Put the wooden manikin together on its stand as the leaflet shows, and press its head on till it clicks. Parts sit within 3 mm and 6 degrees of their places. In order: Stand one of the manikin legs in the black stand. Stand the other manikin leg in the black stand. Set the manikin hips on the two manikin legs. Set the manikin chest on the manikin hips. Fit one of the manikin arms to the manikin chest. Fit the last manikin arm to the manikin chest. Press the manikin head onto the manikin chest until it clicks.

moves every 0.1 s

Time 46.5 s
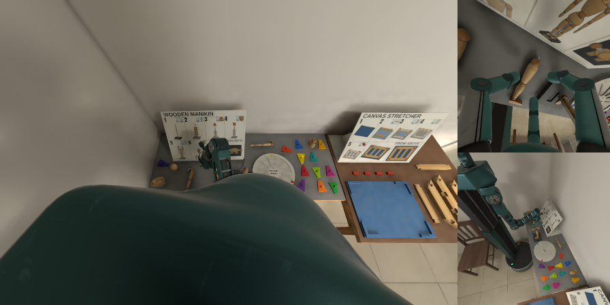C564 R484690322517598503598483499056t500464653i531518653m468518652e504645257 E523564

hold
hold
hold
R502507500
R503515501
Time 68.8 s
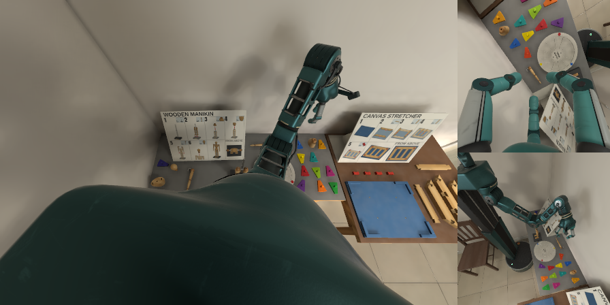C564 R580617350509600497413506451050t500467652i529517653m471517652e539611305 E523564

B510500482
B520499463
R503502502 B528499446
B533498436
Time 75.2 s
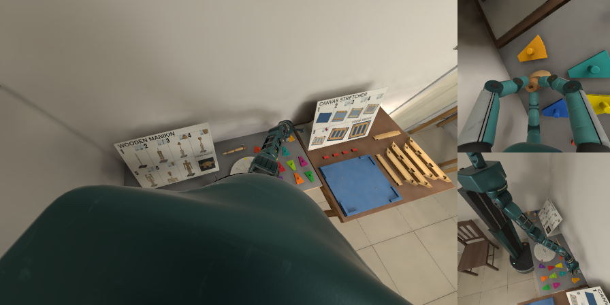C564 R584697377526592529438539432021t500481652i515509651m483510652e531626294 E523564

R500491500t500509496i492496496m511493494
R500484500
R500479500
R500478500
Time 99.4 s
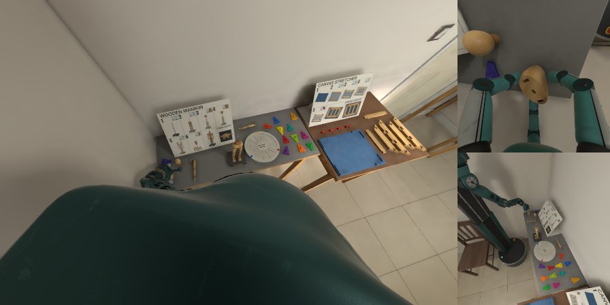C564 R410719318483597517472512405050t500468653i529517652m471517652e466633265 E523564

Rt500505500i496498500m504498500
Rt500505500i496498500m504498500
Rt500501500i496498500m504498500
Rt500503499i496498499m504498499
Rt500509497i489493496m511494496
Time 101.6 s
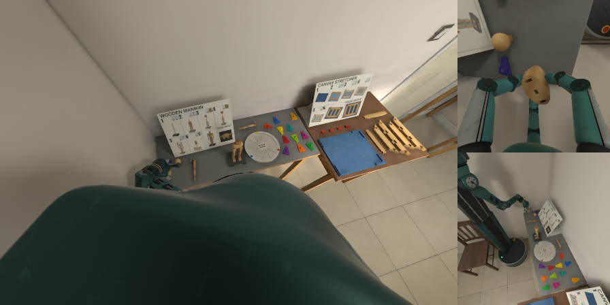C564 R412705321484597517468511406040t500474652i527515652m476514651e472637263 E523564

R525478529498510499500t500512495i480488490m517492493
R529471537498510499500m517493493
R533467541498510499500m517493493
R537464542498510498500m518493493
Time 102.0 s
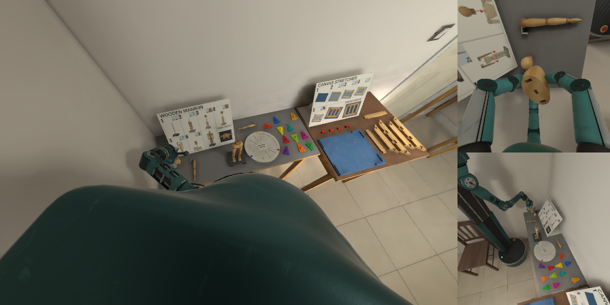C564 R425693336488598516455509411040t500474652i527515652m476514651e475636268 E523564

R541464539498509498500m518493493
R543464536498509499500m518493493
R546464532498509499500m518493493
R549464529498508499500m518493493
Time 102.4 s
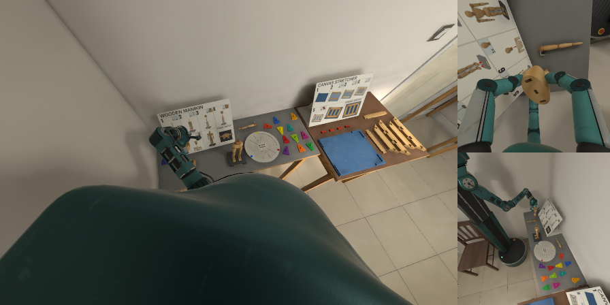C564 R443678350491599514444507417040t500474652i527515652m476514651e479635276 E523564

R551464524498507499500m518493493
R552464521498507500500m518494493
R554465517498507500500m518494493
R556466513499506500500m518494493
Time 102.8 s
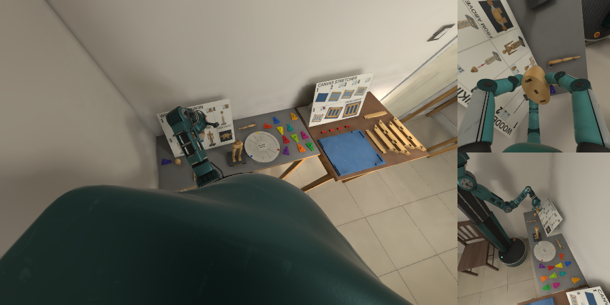C564 R465663358492599512437504423040t500474652i527515652m476514651e485634283 E523564

R557466508499506499500m518494493
R557466504498505499500m518494493
R557466500498505500500m518494493
R557467497499504500500m518494493
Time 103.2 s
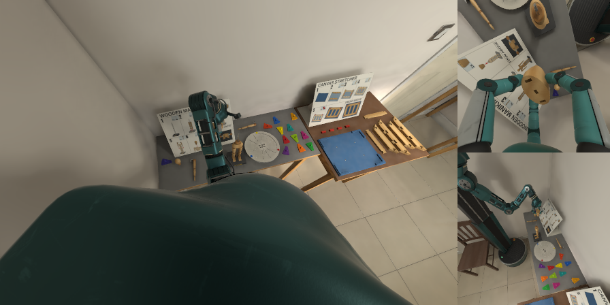C564 R489649360492599511431502428040t500474652i527515652m476514651e493632289 E523564

R555471493500504499500m518494493
R551476490501503498500m518495493
R545483490502504498500m518495493
R537491492503504499500m518495493
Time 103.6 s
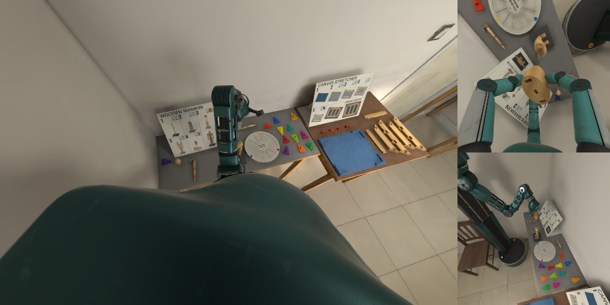C564 R509640356495599513427505431040t500474652i527515652m476514651e502632291 E523564

R523503495502503499500m518495493
R510511498m518495493
R502511500m518495493
R500506500t501512496m518495493
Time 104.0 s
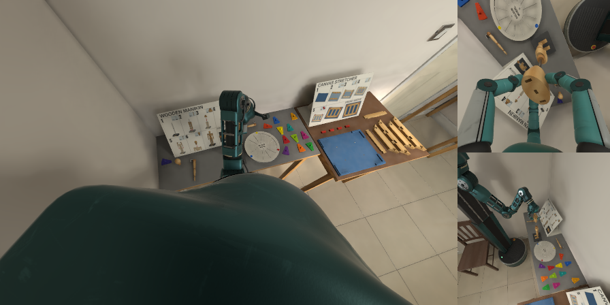C564 R514643355495599514426506433040t500474652i527515652m476514651e505634288 E523564

R499502500t501512496m518495493
Rt501512496m518495493
Rt501512495m518495493
Rt501512495m518495493
Rt501512495m518496493
Rm518496493
R500500500501500500500m518496493
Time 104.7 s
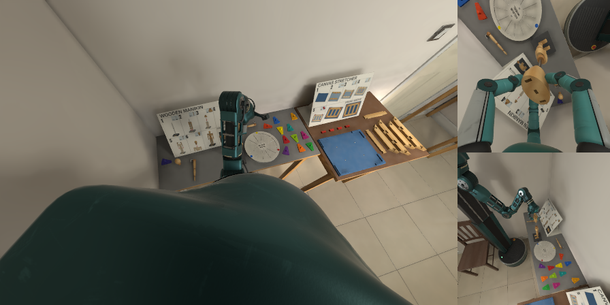C564 R514644355496599514426507433040t500474652i526515652m475514651e505634288 E523564

R500502499m518496493
R500505498501500500500m518496493
R500506499t501511496m518496494
R500506500t501511496m518496494
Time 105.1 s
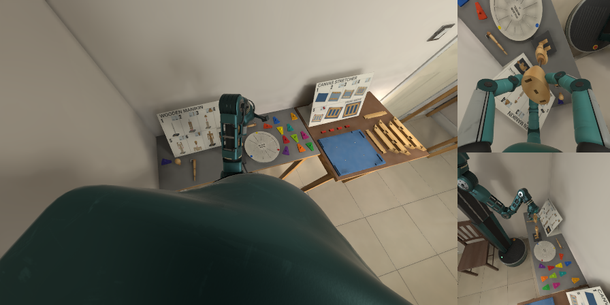C564 R514645355496599516426507433040t500474652i526515652m475514651e505635286 E523564

R500505500t501511496m518496494
R500503500t501511496i479488490m518496494
R500502500t501511496m518496494
R500503500t501511496m518496494
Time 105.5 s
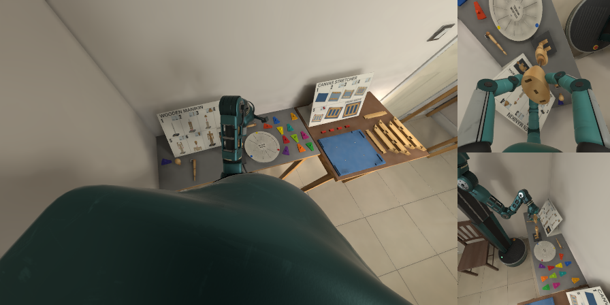C564 R514647355496599516426507433040t500474652i526515652m475514652e505636285 E523564

Rt501511496m518496493
R500501500t501511496m518496494
Rt501511496m518496494
Rt501511496m518497494
Rt501511496m518497494
Rt501511496m518497494
R500500500t501511496m518497494
R500504500t501511496m518497494
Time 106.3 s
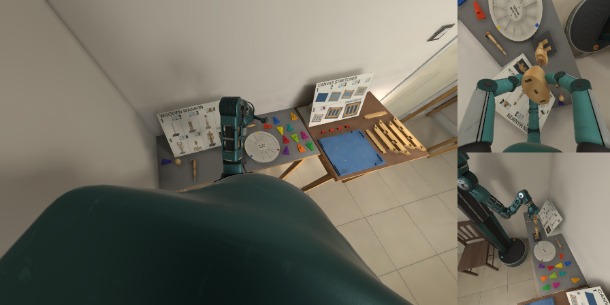C564 R514648355496599516426507433040t500474652i526515652m475514652e505636285 E523564

R500508499t501511496m518497494
R500511499t501511496m518497494
R500513500t501511496m518497494
R500512500t501511496m518497494
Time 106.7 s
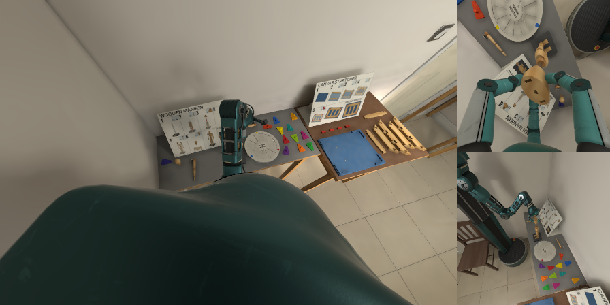C564 R514652355496599516426507433040t500473652i526515652m475514652e505637282 E523564

R500512500t501511496m518497494
R500515499t501511496m518497494
R500520499t501511496m518497494
R500519499t501511496m518497494
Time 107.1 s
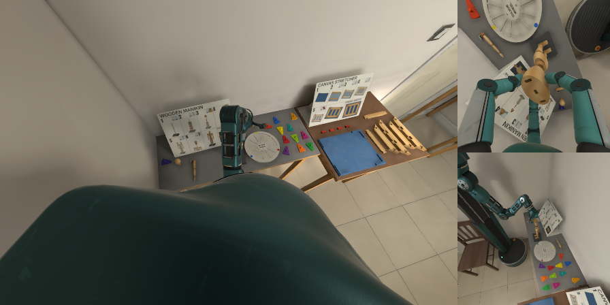C564 R514658355496599516426507433040t500473652i526515652m475514652e505639279 E523564

R500516499t501511496m518497494
R500512500t501511496m518498494
R500508500t501511496m518498494
R500506500t501511496m518498494
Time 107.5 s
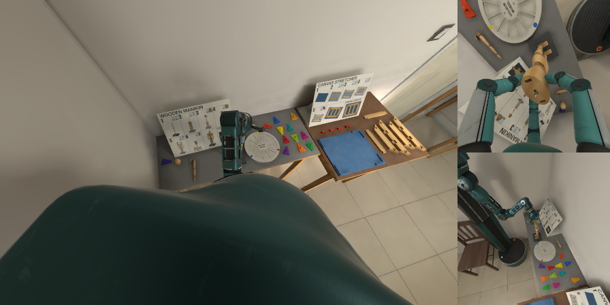C564 R514664355496599516426507433040t500473652i526515652m475514652e505640276 E523564

R500504499t501511496m518498494
R500502500t501511496m518498494
Rt501511496m518498494
Rt501511496m518498494
Rt501510496m518498494
Rt501510496m518498494
Rt501510496m518498494
Rt501508497i484491493m513497496
Rt500503499i494497498m505500499
Rt500499500i501500500m499500500
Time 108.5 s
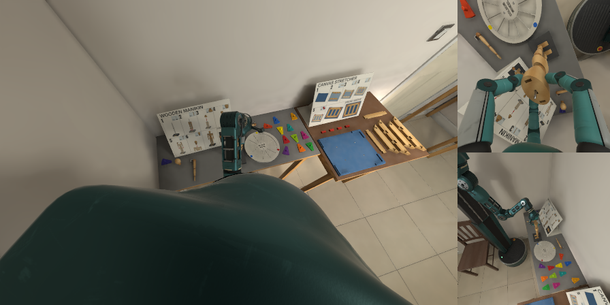C564 R514665355496599516426508433042t500473652i527516652m475514652e505640276 E523564

Rt500499500m499501500
Rt500498500i501501500m498501500
Rt500498500i502501500m498501500
Rt500493500i505503500m495503500
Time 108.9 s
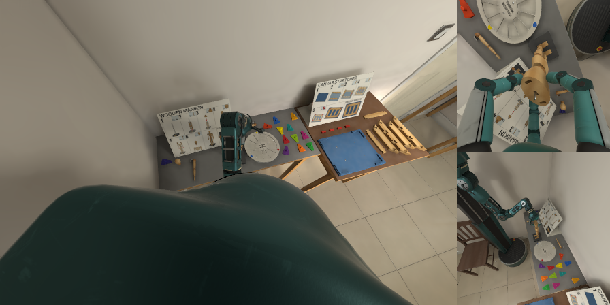C564 R514665355496599516426507433047t500470652i529517652m473516652e505640276 E523564

Rt500488500i509505500m491505500
Ri506504500m493504500
hold
Rm498501500
hold
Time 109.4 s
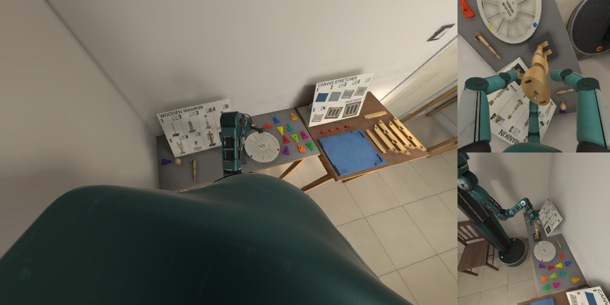C564 R514665355496599516426507433065t500459652i536521652m465520652e505640276 E523564

R500499500
R500492500
R500482500
R500472500
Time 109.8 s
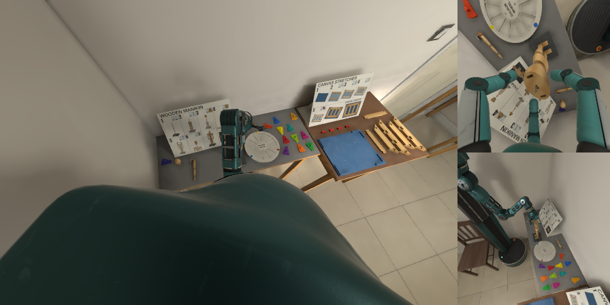C564 R514660355496599516426508433066t500459652i536521652m465520652e505639277 E523564

R499468499500501500500t500502500i498499500m502499500
R492474499499503503500t500507500i493496500m507496500
R484484499499506506500t500511500i490494500m510494500
R477493499499509509500t500501500i498499500m502499500
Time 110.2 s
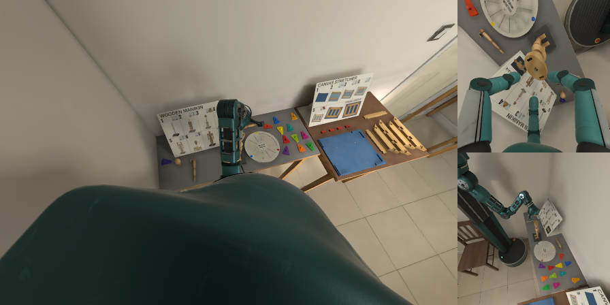C564 R509651355491598516422503437050t500467652i529517652m471517652e504637283 E523564

R474499500499510510500t500506499i492495498m508495498
R473504501499510511500t500503500i497498500m502499500
R473506503500511512500t500504500i495497499m504498500
R474508505501511513500t500508498i490494497m510494497
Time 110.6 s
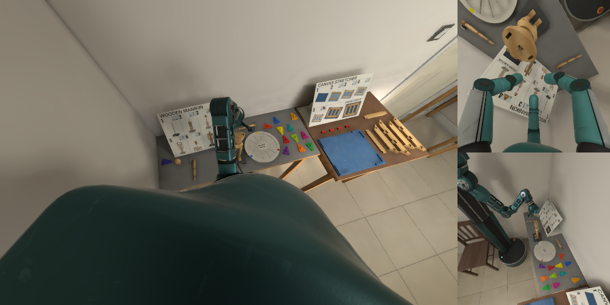C564 R497652355478596518414490450042t500470652i525514652m475515652e501636285 E523564

R475509506502511513500t500499501i500500501m499501501
R475511505501511513500t500504499i495497498m505497498
R476511505501511512500t500498502i505503502m495503502
R477511505501512512500t500499501
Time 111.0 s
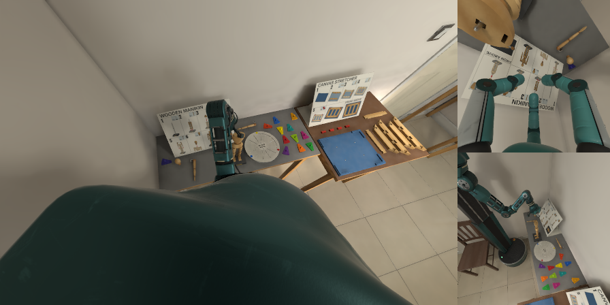C564 R487656358465590525410475464036t500472652i522513651m477513651e500636283 E523564

R477511505501512513500
R477511505500512513500
R478511504499513512500
R480511503499514512500
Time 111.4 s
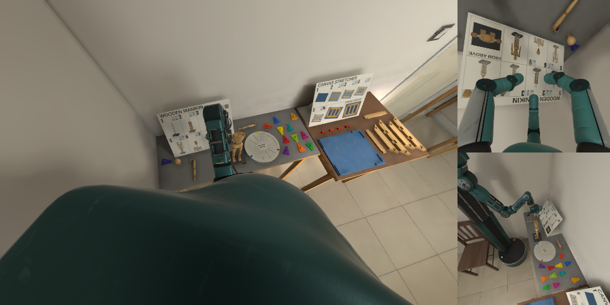C564 R477661360455583532411459481042t500471653i525515652m475515652e499637282 E523564

R480511503499514512500
R481512502498515512500
R482512502497515512500
R483512501496516511500
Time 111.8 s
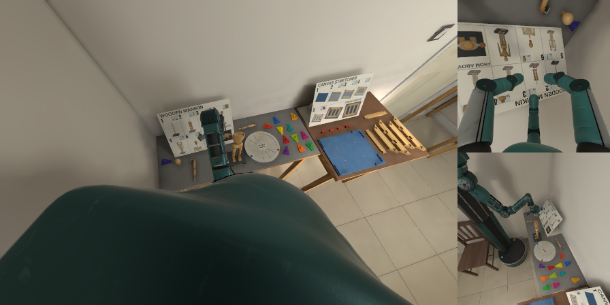C564 R469666361449576540418443501042t500471653i525515652m475515652e498638280 E523564

R485512501496516511500
R486514499496516510500
R487514499496517510500
R488515498495517509500
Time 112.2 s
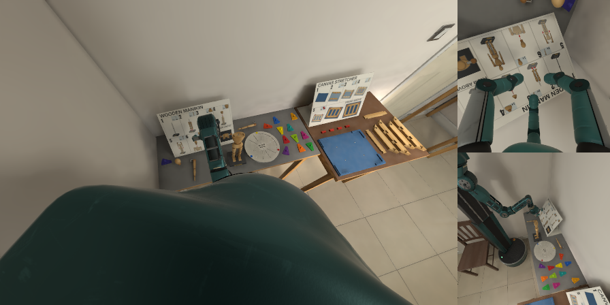C564 R463671361449571548430433524042t500471653i525515652m475515652e497639278 E523564

R490515497494517509500
R491516496493517508500
R492516495493518508500
R493517494493518507500
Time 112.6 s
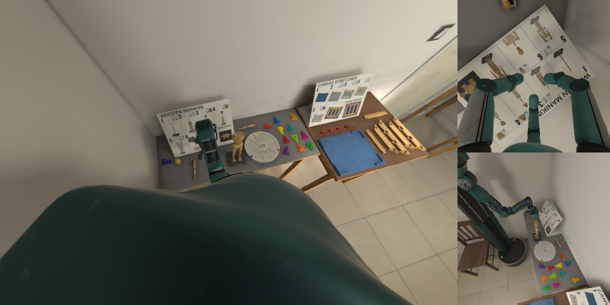C564 R460678360454570554447429546042t500471653i525515652m475515652e496639276 E523564

R495517493493517506500
R496517491492517505500
R497518490492517505500
R498518490492517504500
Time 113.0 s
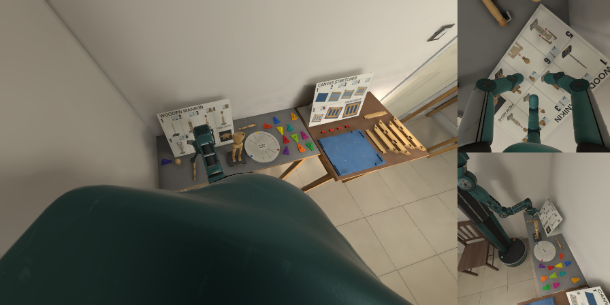C564 R458686356462573557466432565042t500471653i525515652m475515652e496640274 E523564

R498518489492517504500
R498518488492517503500
R500518486491517502500
R501518486491516502500
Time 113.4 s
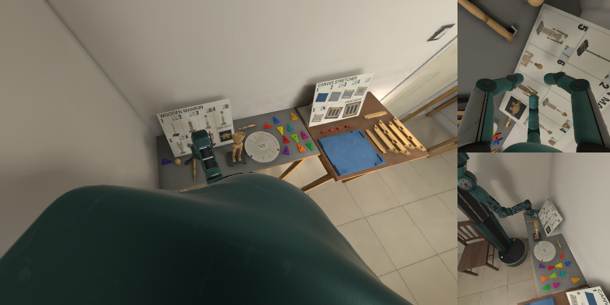C564 R458693351473579555486440579042t500471653i525515652m475515652e495641272 E523564

R501518485491516502500
R501517484491516501500
R502516483491516500500
R502516483491516500500
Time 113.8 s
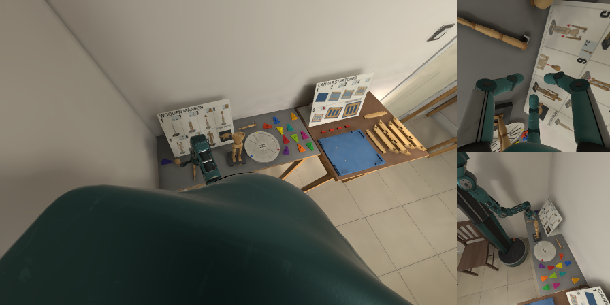C564 R459701344485585550506450587042t500471653i525515652m475515652e495641270 E523564

R502516483491516500500
R502514483492516500500
R502513484492517500500
R501511486492518501500
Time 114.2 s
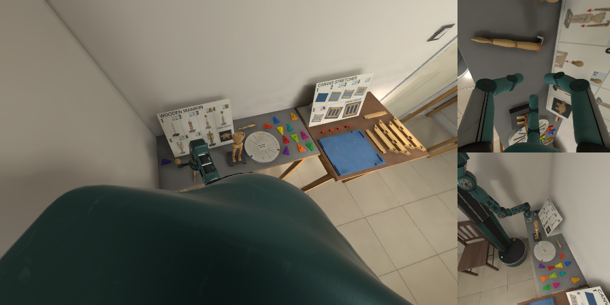C564 R460707337496591542528461588042t500471653i525515652m475515652e495642269 E523564

R500510488493519501500
R499508490494520502500
R498506493494521502500
R497503495494521503500
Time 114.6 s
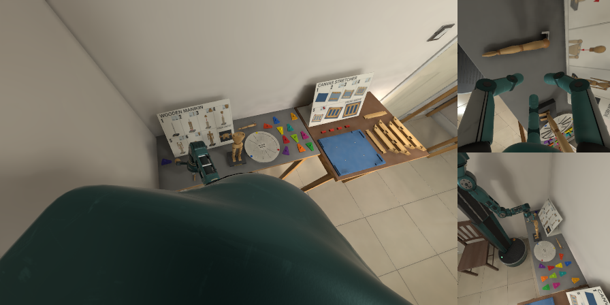C564 R460710333505594533554470579042t500471653i525515652m475515652e495642269 E523564

R496501497495521504500
R495501498495521504500
R494500499495522504500
R493499500495522505500
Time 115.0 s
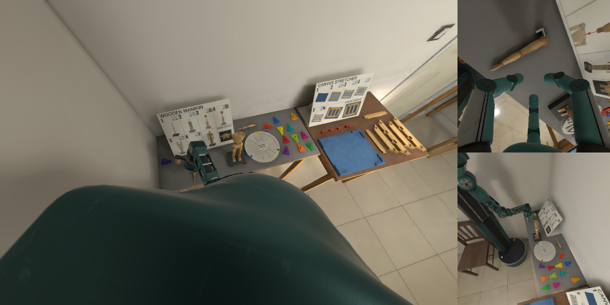C564 R458710332509597523577479560042t500471653i525515652m475515652e494641270 E523564

R492498499495521505500
R492498499494520505500
R491498499494520506500
R490497499494520506500
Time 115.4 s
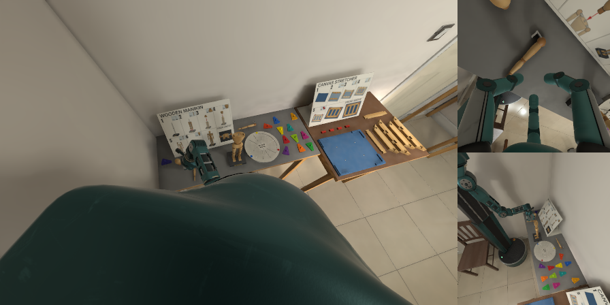C564 R454709331507599513593489536042t500471653i525515652m475515652e494641271 E523564

R489497498493519506500
R488497498492519506500
R490499498493517506500
R493506499496511504500
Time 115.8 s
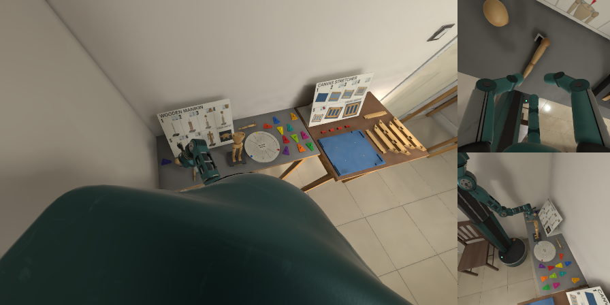C564 R449709330500600501599499512042t500471653i525515652m475515652e494640272 E523564

R497513500
R500512500
R500506500
hold
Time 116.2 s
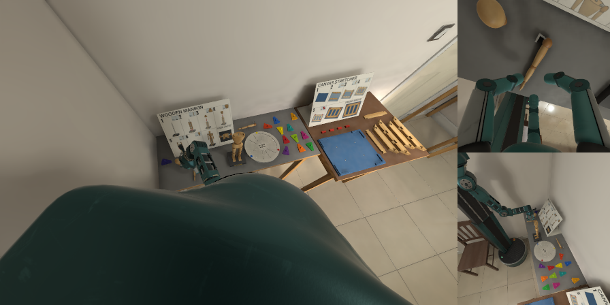C564 R449713330500600501599500510042t500471653i525515652m475515652e493640273 E523564

hold
hold
R500511500
R499523500
R499529500
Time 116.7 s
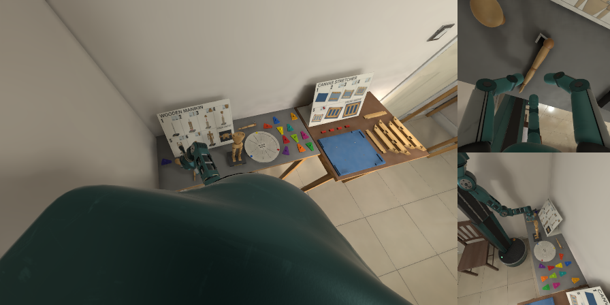C564 R449717330500600501599500510042t500471653i525515652m475515652e492639274 E523564

R499528501t500502500i498499500m502499500
R500524501t500504499i496498499m503498499
R501518500t500502500i498499500m501499500
R501509499t500503499i497498499m503498499
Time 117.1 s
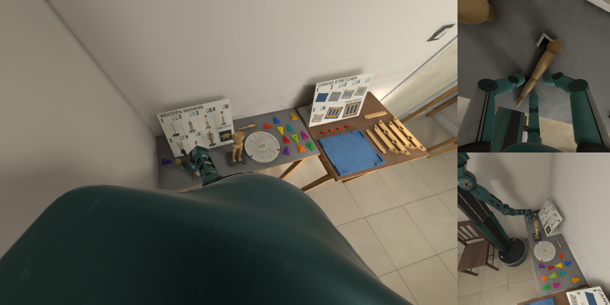C564 R449727330500600501599500510037t500474652i523513652m476514652e490637279 E523564

Rt500499501i501500501m500500501
hold
Rt500501501i499499501m500500501
Rt500505500i496498500m503498500
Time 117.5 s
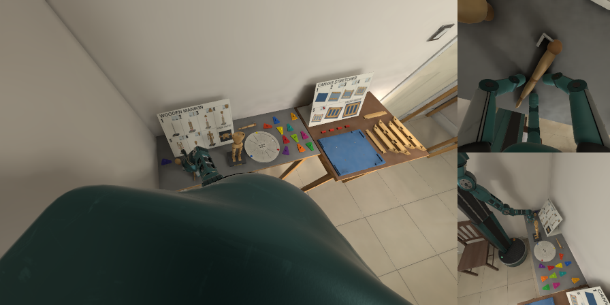C564 R448727331500600501599500510035t500474653i523513653m477513652e490637280 E523564

hold
Rt500506500i495497500m504498500
Rt500505500i496497500m504498500
R501502499t500505500i496498500
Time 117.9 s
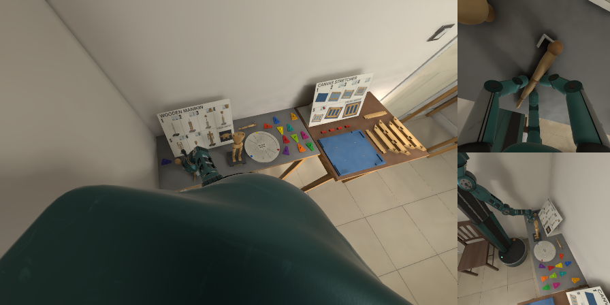C564 R448727331499600501599500510024t500480653i517510653m481511652e490637280 E523564

Rt500506500i495497500m504498500
Rt500505500i495497500m504498500
Rt500500499m499500500
Ri494497499
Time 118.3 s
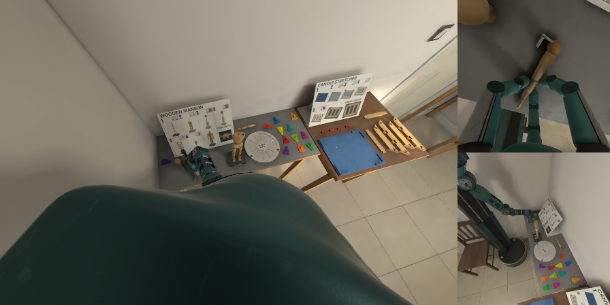C564 R448727331499600502599501510020t500481653i515508653m482510653e490637280 E523564

Rt500500499i494496499
R501503498
Ri498499499m501499500
Rt500506498i495497497m506497498
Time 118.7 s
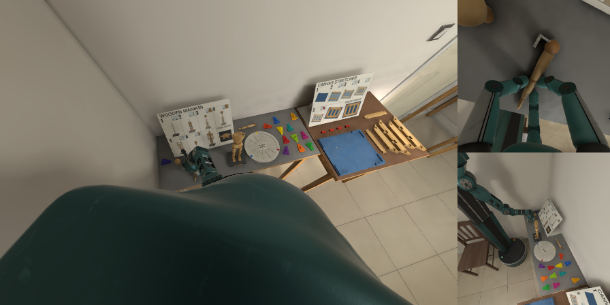C564 R448727331500600502599500510019t500481653i512507653m482510652e490637280 E523564

Rt500509496i491495494m510494495
Rt500509496i489494494m510494495
R501502498m508496496
R501498498i492495496m505497498
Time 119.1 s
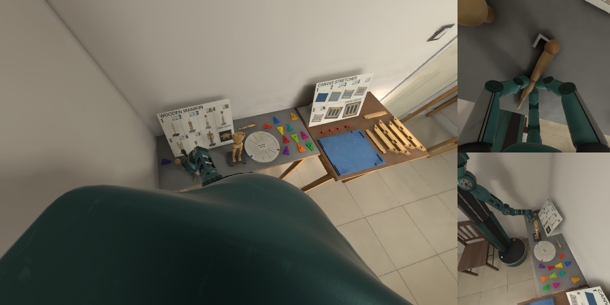C564 R448728331499600501599500510013t500481652i509505651m487508650e490637280 E523564

R501493498i493495496
R500485499i494495496m503498499
R500479500t500510496i495495497m502498499
R501478499i495495497m502497499
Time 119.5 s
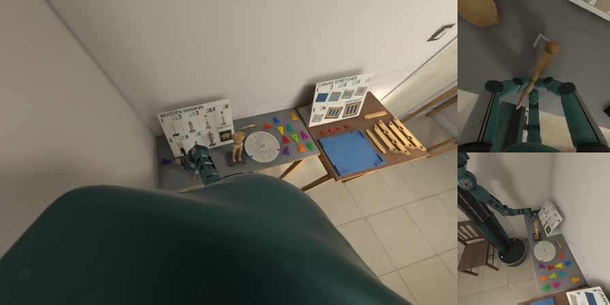C564 R449721330500600501599500510013t500481653i509505651m487507650e492638276 E523564

R501481500i495495497m502497499
R500486500499500500500t500510495i495494496m502497498
R500491501i495494496m502496498
R500495500i496494496m502496498
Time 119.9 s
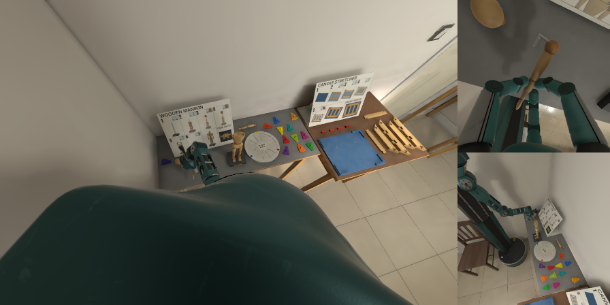C564 R449716330500600501599500510013t500481652i509505651m487507650e493639274 E523564

Ri496494497m501496499
Ri496493497m501496499
R500500500i496493497m501496499
R501498500i496493497m501496499
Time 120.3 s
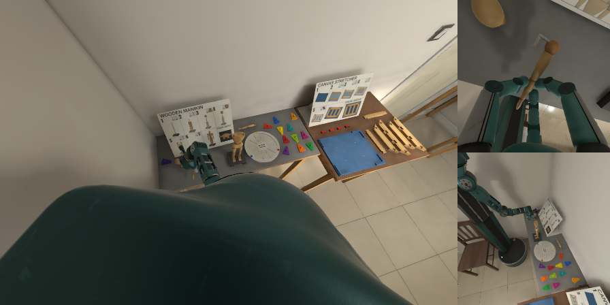C564 R449715330500600500599500510013t500481652i509505651m487507650e493640274 E523564

R508489497502499500500i497493497m501496499
R518479494504498502500i497493497m500496499
R532472491505498505500i497493497m500496499
R544471489505499510500t500511495i497492497m500496499
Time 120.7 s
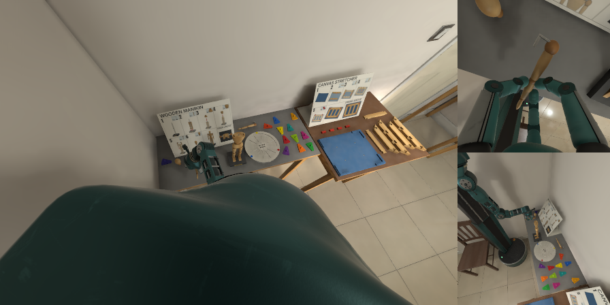C564 R458706328495600506599505513013t500481652i509505651m487508650e498643266 E523564

R552476491507500517500i497492497m500496499
R554480495510501523500i497492497m500495499
R551477499516503526500i497493497m500495499
R547471501521505526500i498493497m499495499
